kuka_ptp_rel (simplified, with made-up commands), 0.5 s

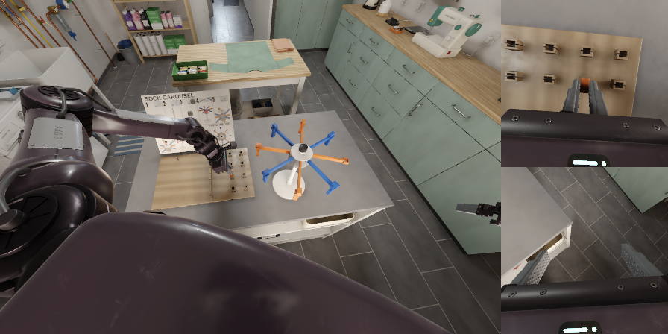R joints 27 119 -32 129 -51 -9 123, 431 -466 1224, 51 -23 -83, -12 -97 20, 110. L joints 83 62 -121 97 -35 1 63, 466 267 946, 17 -30 -94, -87 -50 0, 13. Torso joints 914. Base. Head 22 57. Camera 119 25 1612, 50 20 -84, 37 -93 0

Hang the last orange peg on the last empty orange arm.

R: PTP_REL {A1 0.13, A2 0.12, A3 -0.21, A4 0.05, A5 0.14, A6 0.04, A7 -0.04}
L: PTP_REL {A1 5.76, A2 4.02, A3 2.99, A4 7.06, A5 -8.05, A6 -0.48, A7 2.11}
L: GRIP(0.0)
